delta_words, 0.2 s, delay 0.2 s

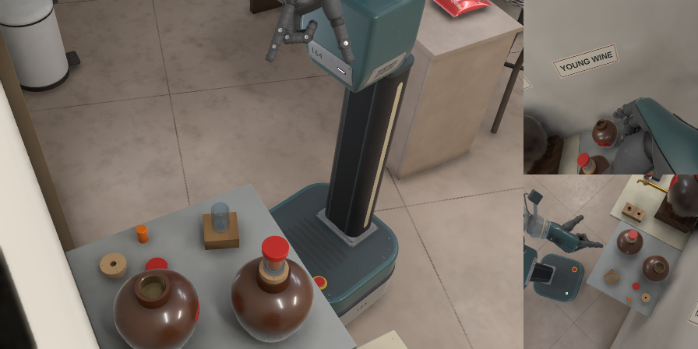R 87 583 758, 0 64 -77, -100 0 0, 72, tips 15 -12 123, 15 105 124, 6 44 75, -10 40 67, -22 39 61. Base. Camera 1059, 2 75 66, 100 -3 0

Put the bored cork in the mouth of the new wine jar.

R left 34 down 40 near 7 ccw 2 close 25t500515501i500483502m500500500r500500500l501500499
